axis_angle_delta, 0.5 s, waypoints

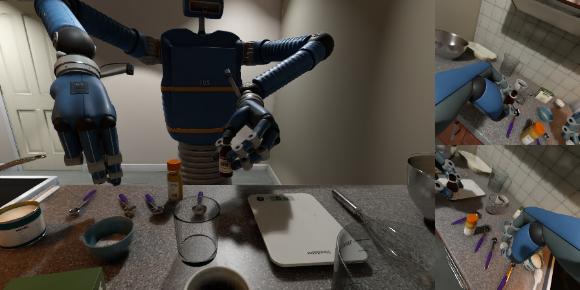R 854 -317 1007, -1 2 -100, 96 28 0, 9, tips 27 54 198, 42 96 201, 11 81 197, -18 69 90. L 848 -31 1030, 45 -70 -56, -85 -53 -2, 26, tips 27 -46 198, 42 -98 199, 11 -98 199, -18 -68 91. Camera 1339 -153 1214, -94 17 -30, 18 98 1

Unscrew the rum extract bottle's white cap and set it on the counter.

right position: -0.2 -2.9 -6.6; rotation: -0.45 0.12 -0.89 2.2; gripper: 0.0; thumb: 0.4 1.0 -0.3; index: -0.2 -1.0 -0.3; middle: 0.0 0.0 0.0; ring: 0.0 0.0 0.0
left position: -0.1 -0.1 -1.4; rotation: 0.12 -0.04 0.99 3.3; gripper: 1.1; thumb: 0.3 -3.3 -1.1; index: -0.3 1.6 -0.6; middle: -0.2 1.9 -0.9; ring: 0.0 0.1 0.0
